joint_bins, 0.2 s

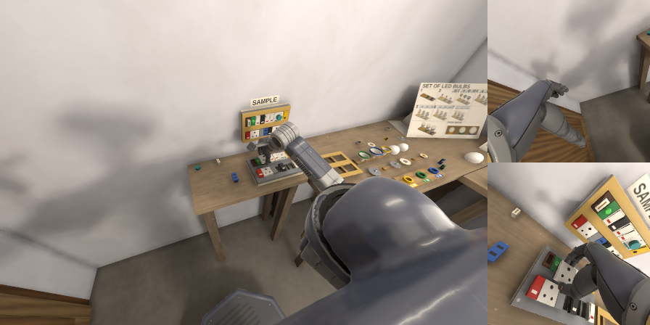R joints 80 54 -70 103 35 -80 23, 486 -426 91, 2 -9 -100, 95 -31 5, 39, tips 15 19 124, 23 73 125, 6 73 125, -10 42 56, -22 41 51. L joints 83 93 -46 114 92 -97 32, 389 321 315, 0 0 -100, -100 0 0, 96, tips 15 12 123, 21 -106 124, 4 -106 125, -13 -107 122, -28 -104 102. Torso joints 522. Base. Head -35 45. Camera 100 -46 586, 59 -40 -70, -57 -82 0

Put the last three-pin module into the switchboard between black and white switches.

156 128 127 129 142 138 101 65 128 128 128 128 128 128 128 128 128 128 128 128 128 128 128 128 128 128 128 128 128 128 255 128 128 128 128 128 128 128 128 128 128 128 128 128 128 128 128 128 128 128 128 128
